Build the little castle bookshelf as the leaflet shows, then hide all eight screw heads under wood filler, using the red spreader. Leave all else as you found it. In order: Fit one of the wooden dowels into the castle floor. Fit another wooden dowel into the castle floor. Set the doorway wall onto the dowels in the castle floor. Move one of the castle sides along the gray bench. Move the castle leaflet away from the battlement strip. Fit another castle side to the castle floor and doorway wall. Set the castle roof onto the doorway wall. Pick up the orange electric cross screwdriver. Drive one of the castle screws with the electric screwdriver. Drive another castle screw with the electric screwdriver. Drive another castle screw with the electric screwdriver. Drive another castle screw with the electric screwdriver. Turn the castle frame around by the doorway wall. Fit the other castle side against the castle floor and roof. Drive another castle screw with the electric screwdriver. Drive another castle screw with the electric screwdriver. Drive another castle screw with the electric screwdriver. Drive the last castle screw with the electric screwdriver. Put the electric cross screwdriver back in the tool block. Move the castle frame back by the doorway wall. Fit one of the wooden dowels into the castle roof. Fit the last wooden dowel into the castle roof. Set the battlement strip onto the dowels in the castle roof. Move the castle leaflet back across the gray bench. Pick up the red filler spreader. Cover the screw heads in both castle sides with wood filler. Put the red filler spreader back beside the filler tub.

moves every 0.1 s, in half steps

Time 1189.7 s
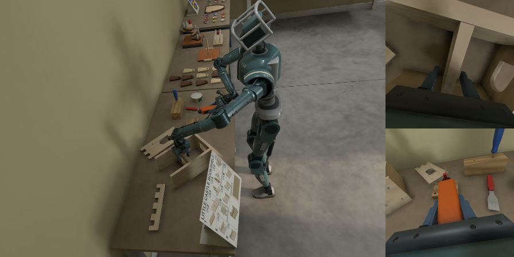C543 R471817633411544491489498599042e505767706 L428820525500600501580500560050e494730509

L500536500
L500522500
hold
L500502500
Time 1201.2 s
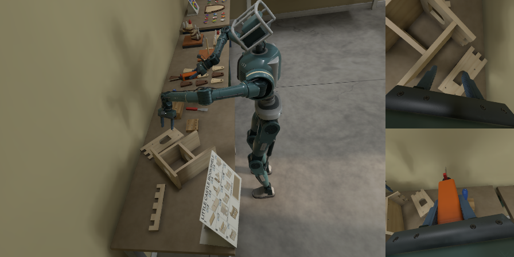C543 R446762671410544491490499599042e525725743 L404786568479595476411492545060e477715541

L466480540490534502500e490498546
L468480540490534502500e491498544
L468480540488536502500e494496546
L468482538488534502500
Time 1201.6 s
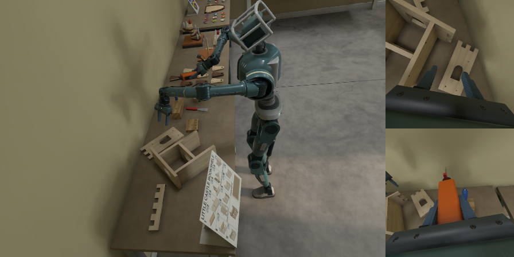C543 R446762671410544491490499599042e525725743 L397782576472592474426496567060e475715551

L470482536490530502500
L478486528494524501500
L487490516496516503500
hold
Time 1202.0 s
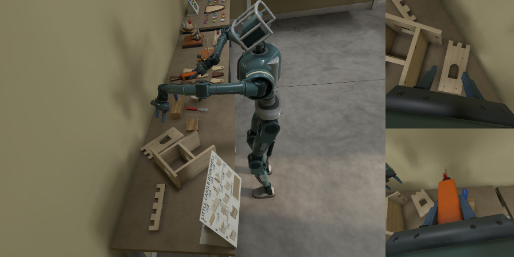C543 R446762671410544491490499599042e525725743 L393780581467591475437499578060e474716557

L498498502498502500500
hold
hold
hold
R502504500e500500500 L500506498e502506498
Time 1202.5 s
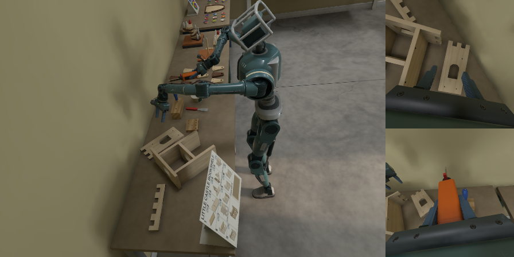C543 R446762671410544491490499599042e525725743 L393779581467591474437499578060e474716558

R502516500e500512500 L500518500e502518498
R500528500e500528500 L500532500e500532500
R500540500e500540500 L500542500e502538500
R500548500e498546500 L500550500e500546500
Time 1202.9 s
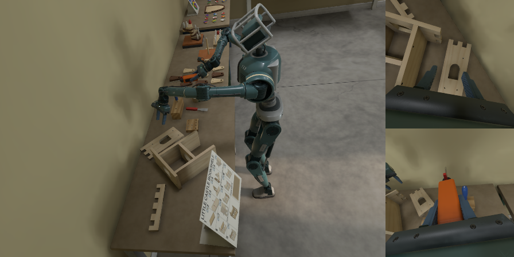C543 R446768671410544491490499599042e525730743 L393786581467591474437499578060e474722558

R500546500e500544500 L502546500e500542498
R500536500e500538500 L502538498e500536498
R500534500e500536500 L500534500e502534500
R502534500e500538500 L500536500e500538500
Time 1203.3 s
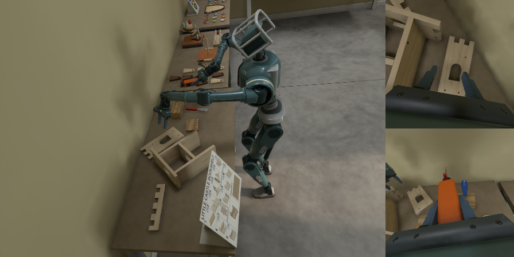C543 R446778671410544491490499599042e525739743 L393795581467591474437499578060e474730558

R500532500e500534500 L500532500e500534500
R500534500e500534500 L500534498e500534500
R500534500e500536500 L500536500e500536500
R502532500e500534500 L500534500e500534500
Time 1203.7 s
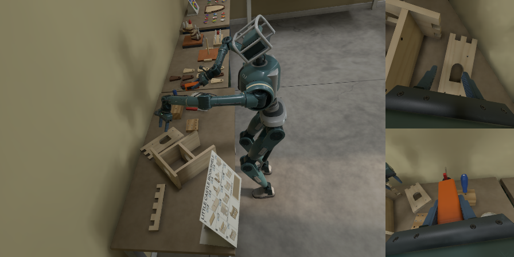C543 R446785671410544491490499599042e525746743 L393803581467591474437499578060e474738558

R500526500e500530500 L500528500e500530500
R502528500e500530500 L500528500e502530500
R500532500e500534500 L500534500e502534500
R500534500e500538500 L500538500e502538500
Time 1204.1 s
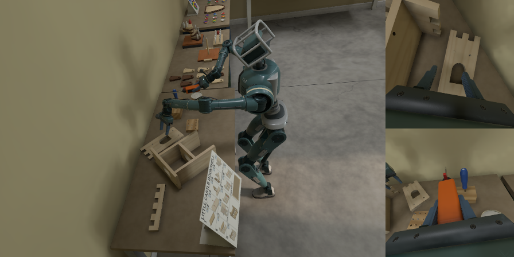C543 R446792671410544491490499599042e525753743 L393810581467591474437499578060e474745558

R500540500e500542500 L502542500e500542498
R502540500e500542500 L502540500e500540498
R502534500e500536500 L500536500e500536500
R500526500e500530500 L500528500e500530500
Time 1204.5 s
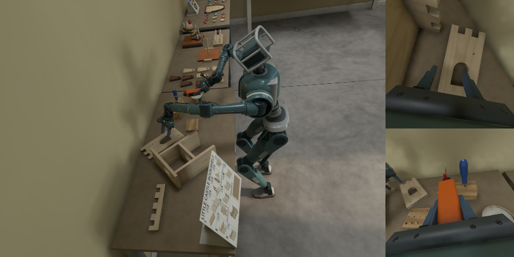C543 R446801671410544491490499599042e525762743 L393818581467591474437499578060e474753558

R500518500e502526500 L500520500e502526500
R500508500e502514502 L500508500
Re500504498
hold
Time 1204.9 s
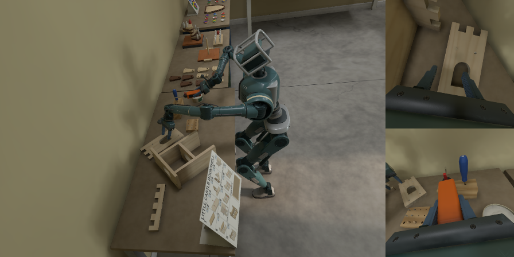C543 R446803671410543491490499599042e525765743 L393820581467591474437499578060e474757558

hold
hold
L500522500
L498544498502500500500
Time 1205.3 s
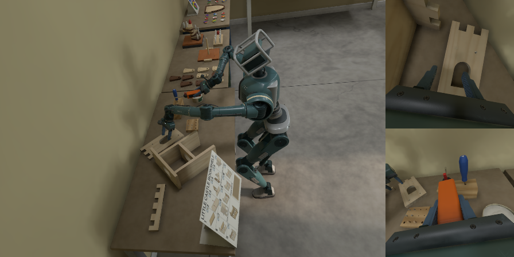C543 R446803671410543491490499599042e525765743 L393823581467591474437499578060e474758558

L498566498
L498574498
L500568500
L500552500
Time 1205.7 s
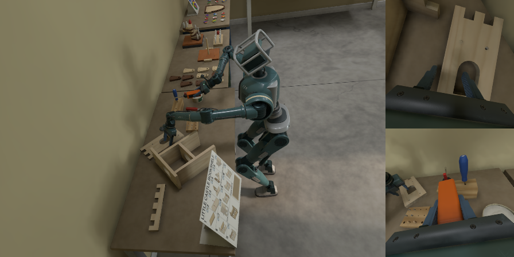C543 R446803671410544491490499599042e525765743 L392838581467591475437499578060e474766560

L500536500
L500524500
hold
hold
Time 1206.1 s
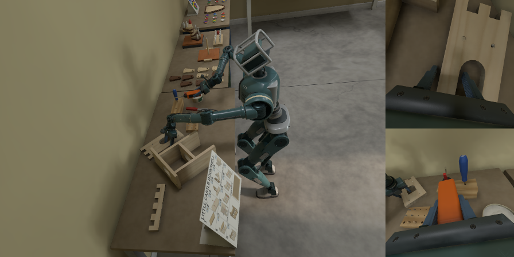C543 R446803671410544491490499599042e525765743 L392842581467591475437499578060e474770561

hold
L500500500500498500460
L500500500500498500460
L500500500500500500460
L500500500500500500460
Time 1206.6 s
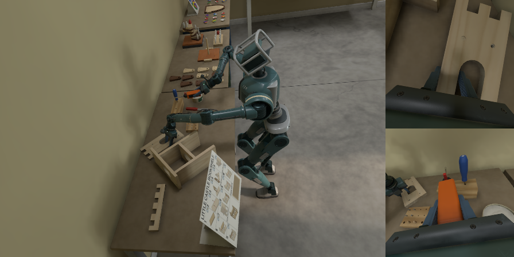C543 R446803671410544491490499599042e525765743 L392842581467591474437499577040e474770561

L500500500500500500460
hold
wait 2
L500490500
L500478500e499478496
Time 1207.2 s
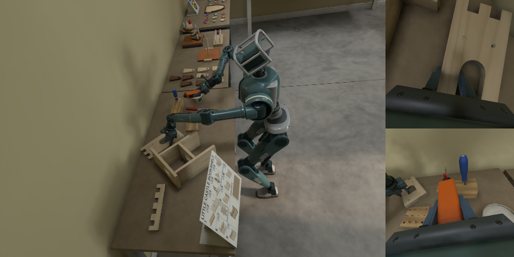C543 R446803671410544491490499599042e525765743 L392841581468591474437500577040e474770561

L500456500
L500438500
L508424499500504502500
L520418497500510502500
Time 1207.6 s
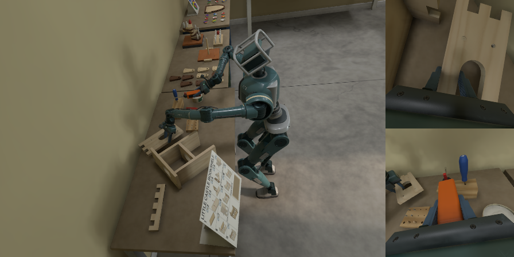C543 R446803671410544491490499599042e525765743 L393828581467591475439500579040e474762558

L535418494502518502500e517426432
L549418492502526502500
L557418490500530502500
L561418492500530500500
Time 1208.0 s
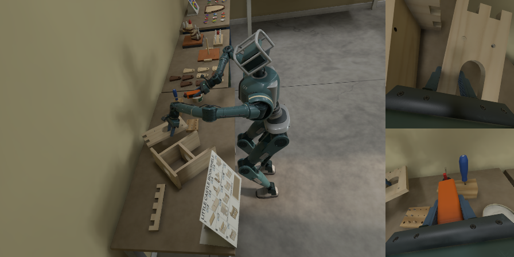C543 R446803671410544491490499599042e525765743 L404811579462591482455499589040e479747542

L561418492500530500500
L561416492502530502500e545450433
L559420490500528502500
L555426491500526500500
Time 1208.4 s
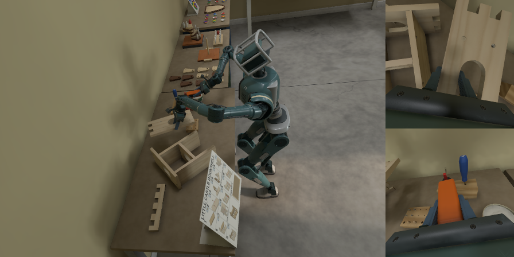C543 R446803671410544491490499599042e525765743 L417794577459591491476499597040e488737528

L541444493500520500500
L526464496502514500500
L512482500
L504492501
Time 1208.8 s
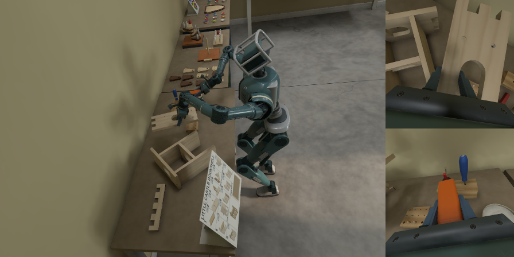C543 R446803671410544491490499599042e525765743 L422788577459591495484499599040e493735522

L500496500500500502500
L500498500
hold
L502498500502500502500 B499500501
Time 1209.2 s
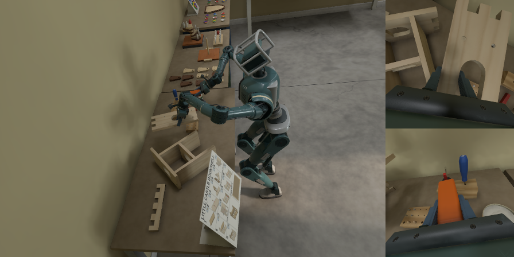C543 R446803671410544491490499599042e525765743 L422788577459591494484499599040e493735522

B491501509
B478504523
B462506538
B451507549
